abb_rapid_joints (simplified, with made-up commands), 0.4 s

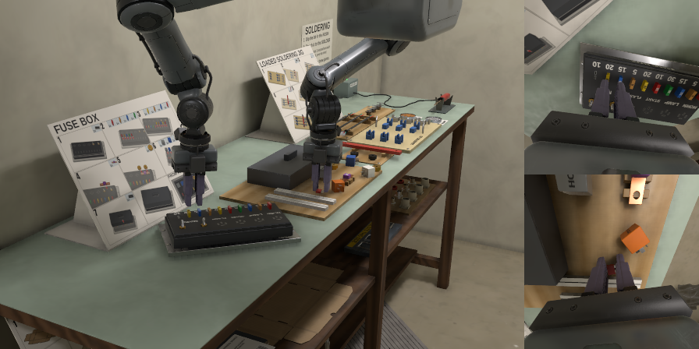R joints 29 46 -80 110 -62 -49 34, 241 -194 31, 0 0 -100, -98 -22 0, 19. L joints 79 30 -124 100 -53 -18 -67, 393 177 88, 3 3 -100, -71 -70 -4, 14. Torso joints 632. Base. Camera -436 1377 649, 45 -83 -33, -88 -48 1
T_ROB_R: MoveAbsJ [28.7,46.4,-80.2,109.6,-61.8,-48.9,33.5], v10, fine, tool0;
T_ROB_R: g_MoveTo 18.7;
T_ROB_L: MoveAbsJ [78.6,29.9,-123.8,99.8,-53.0,-18.3,-67.5], v10, fine, tool0;
T_ROB_L: g_MoveTo 14.0;
Set_torso [632.1];
Set_base [0.0,0.0,0.0];

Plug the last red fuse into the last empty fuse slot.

T_ROB_R: MoveAbsJ [30.6,46.9,-79.9,105.8,-60.1,-45.3,29.7], v80, fine, tool0;
T_ROB_R: g_MoveTo 15.0;
T_ROB_L: MoveAbsJ [82.2,30.5,-122.2,116.9,-60.1,-22.2,-52.5], v300, fine, tool0;
Set_base [0.0,0.1,0.0];
